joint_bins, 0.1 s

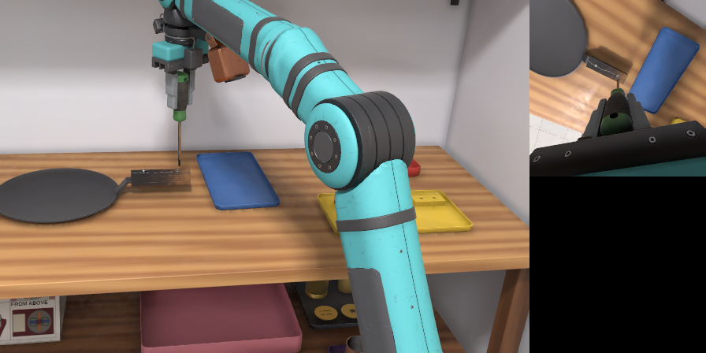R joints -36 22 61 0 96 162, 717 471 212, 1 2 -100, 81 -59 0, 32. Camera -545 247 636, 91 3 -42, 6 -100 6

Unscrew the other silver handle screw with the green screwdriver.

128 128 129 128 127 128 51
